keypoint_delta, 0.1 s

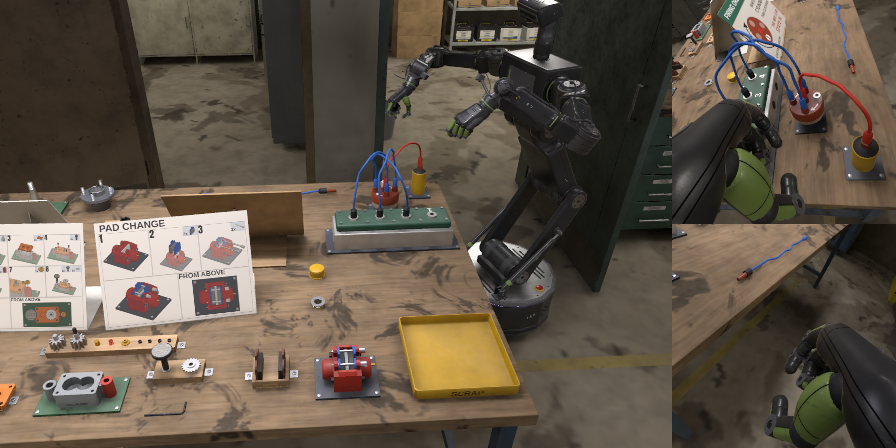R 265 921 2192, 9 95 -29, -96 1 -27, 14, tips 17 27 107, 17 67 108, 6 44 74, -10 40 66, -21 40 59. L 423 813 1784, -14 95 28, 90 0 43, 18, tips 17 -24 106, 17 -70 107, 6 -43 74, -10 -40 66, -21 -39 60. Base. Camera 1106, 0 55 83, 100 0 0

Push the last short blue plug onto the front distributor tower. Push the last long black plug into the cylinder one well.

R500500500t500499500i500500500m500500499r500500500l500500500 L500500500504500502496500498t500501500i500500500m500500500r500500500l500500500 B502452528
